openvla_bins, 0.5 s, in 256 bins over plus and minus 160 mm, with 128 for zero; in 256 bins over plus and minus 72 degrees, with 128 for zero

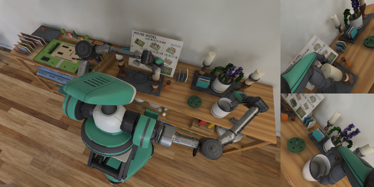R 580 57 926, 2 49 87, 3 -87 48, 75, tips 15 2 124, 24 92 126, 6 92 125, -10 40 66, -22 39 60. L 113 -155 965, 1 49 87, -66 66 -36, 43, tips 15 -16 125, 24 -74 125, 6 -75 125, -10 -42 56, -22 -42 51. Base. Camera 1815, -2 -49 -87

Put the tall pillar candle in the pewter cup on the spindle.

128 128 128 128 128 128 198 128 128 128 128 128 128 128 128 128 128 128 128 128 128 128 128 130 130 128 128 128 75 127 134 129 129 124 129 127 125 129 128 128 128 128 128 128 128 128 128
